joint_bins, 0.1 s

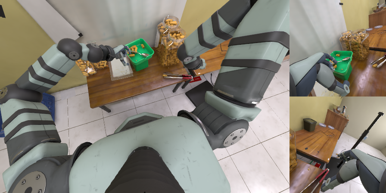R joints 141 24 6 133 63 15 100, 388 -425 182, 38 -12 -91, -20 -98 5, 81, tips 13 -10 103, 18 89 104, 3 90 105, -11 90 102. L joints 83 29 107 103 53 15 -42, 506 -55 245, -14 -50 -86, -90 43 -10, 41, tips 13 -3 98, 13 -75 99, 5 -37 62, -8 -34 55. Torso joints 266. Camera 106 -18 673, 34 -11 -93, -31 -95 0

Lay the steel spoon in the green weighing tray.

done
